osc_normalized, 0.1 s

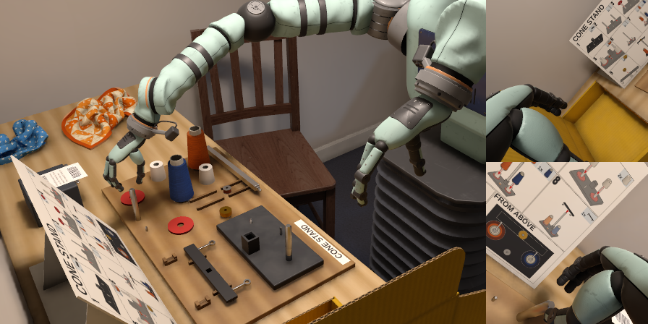R 721 -275 118, 0 0 -100, 100 -6 0, 29, tips 13 18 104, 20 59 106, 5 60 105. L 500 269 359, 0 0 -100, -100 0 0, 81, tips 13 10 103, 18 -89 104, 3 -90 105. Base. Camera 892 671 747, -36 -76 -54, -88 46 -6

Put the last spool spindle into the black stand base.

[-0.001, -0.004, -0.057, 0.001, -0.001, -0.005, 0.47, 0.000, 0.011, -0.004, 0.000, 0.000, 0.000, 0.000, -0.009, 0.000, 0.000, 0.000, 0.000, 0.000, 0.000, 0.000, -1.00, 0.000, 0.000, 0.000, 0.000, 0.000, 0.000, 0.000, 0.000, 0.000, 0.000, 0.000, 0.000]
